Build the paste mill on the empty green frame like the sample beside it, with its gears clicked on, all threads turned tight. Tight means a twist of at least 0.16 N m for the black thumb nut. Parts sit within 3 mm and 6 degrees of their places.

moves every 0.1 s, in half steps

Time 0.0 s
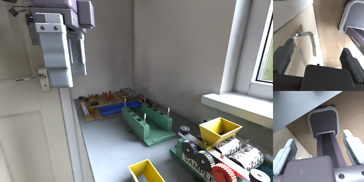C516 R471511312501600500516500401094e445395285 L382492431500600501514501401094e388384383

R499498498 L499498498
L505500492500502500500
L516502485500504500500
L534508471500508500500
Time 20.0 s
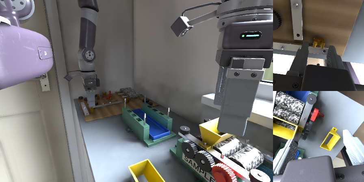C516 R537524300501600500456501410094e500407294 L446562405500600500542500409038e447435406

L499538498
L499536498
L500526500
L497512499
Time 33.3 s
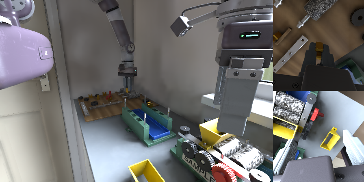C516 R537524301501600500456500410094e500408294 L490551437500600501591500458013e459437413

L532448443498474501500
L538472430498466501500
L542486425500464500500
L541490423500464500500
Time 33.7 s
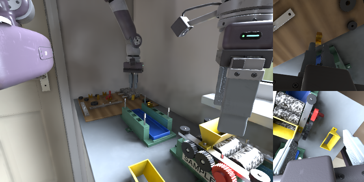C516 R538524300501600500456500410094e500408294 L499545422499600501598501481006e463431403

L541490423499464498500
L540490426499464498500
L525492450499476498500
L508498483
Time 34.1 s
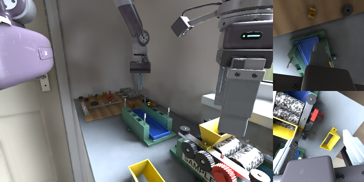C516 R538524300501600500456501410094e500408294 L505543409499600501600501502000e467430394

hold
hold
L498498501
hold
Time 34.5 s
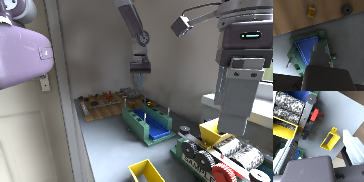C516 R538524301501600500456501410094e500408294 L506544409500600500600500502000e467430394

L497498499500500500540
L497498499500500500540
L497498499500500500540
L498498501500500500530
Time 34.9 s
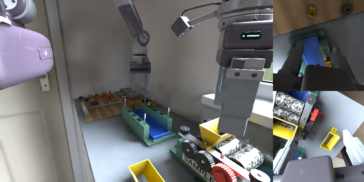C516 R538524300501600500456501410094e500408294 L505543409500600500600500502069e467430394

hold
hold
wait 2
L493506507500502500460
L487516516500504500460
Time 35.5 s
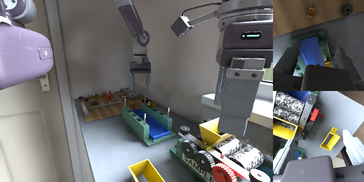C516 R538524300501600500456501410094e500408294 L505544410499600500600501501059e467431395

L478532531499508498469
L471544543499512498500
L469548547500512500500
L471544543500512500500
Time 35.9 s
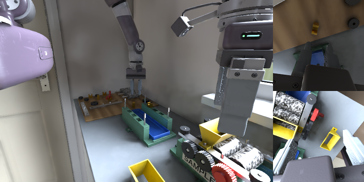C516 R538524300501600500456501410094e500408294 L500553419500600500600500494028e466437402

L481534526
L491524508502502499500
L496512501
hold
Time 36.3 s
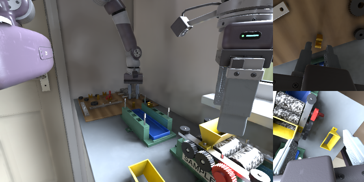C516 R537524300501600500456501410094e500408294 L498559422500600500600500490028e466442405

hold
hold
L498508501
L500520500
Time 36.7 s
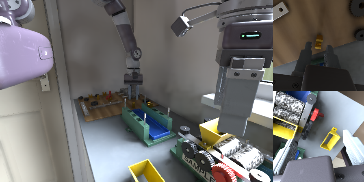C516 R537524300501600500456501410094e500408294 L498561422500600500600500490028e466443405

L500530500
L497536499
L497532499
L498524501
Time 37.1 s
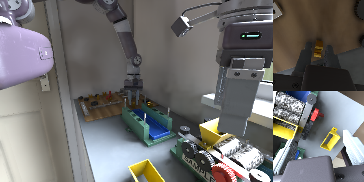C516 R538524300501600500456501410094e500408294 L498568422500600500600500490028e468449406

L499512498
L499502498
L497498499
L497498499500500500472
